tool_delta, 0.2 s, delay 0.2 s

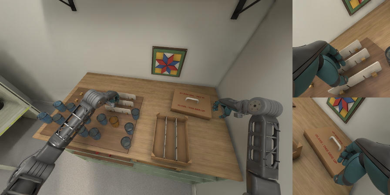R 413 539 341, 0 100 0, -17 0 99, 34, tips 15 22 124, 23 71 125, 6 71 125, -10 41 67. L -205 590 448, 2 100 8, -20 9 -98, 26, tips 15 -26 124, 24 -67 125, 6 -68 125, -10 -40 66. Base. Camera 1574, 0 76 64, 100 0 0

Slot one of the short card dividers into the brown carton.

R500500500500500500501t500500500i500500500m500500500r500500500 L500502549500500500486t500494500i500508500m500507500r500500500 B500500500
